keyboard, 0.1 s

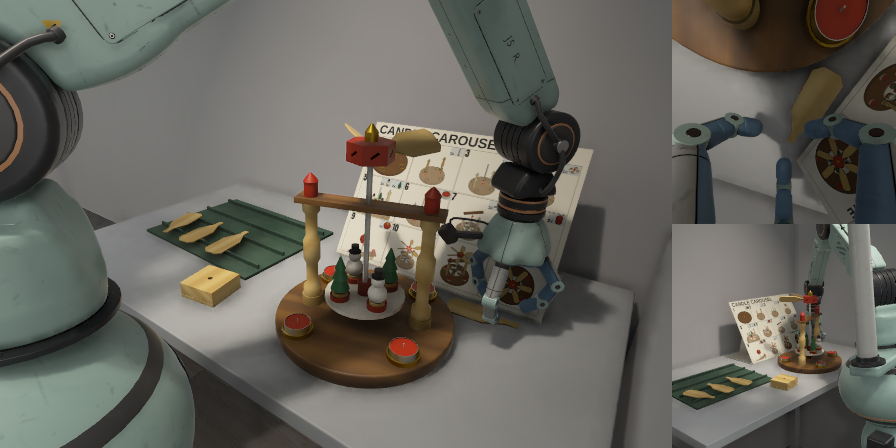R 246 361 520, 0 100 0, 62 0 79, 49, tips 0 -34 136, 28 16 134, -28 16 134. Base. Camera 399, 0 40 92, 100 -1 0

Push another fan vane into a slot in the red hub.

> f7 w1
